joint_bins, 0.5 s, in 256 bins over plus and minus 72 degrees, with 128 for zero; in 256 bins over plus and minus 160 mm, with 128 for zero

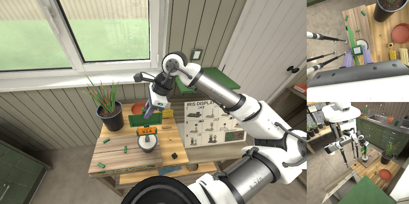R joints 62 94 -59 128 -53 91 -32, 547 89 349, -11 40 -91, 96 27 0, 26. Torso joints 684. Base. Head 9 42. Camera 253 13 682, 73 12 -67, 16 -99 0

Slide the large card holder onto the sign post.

129 126 126 130 125 127 128 107 128 128 128 128 128 128
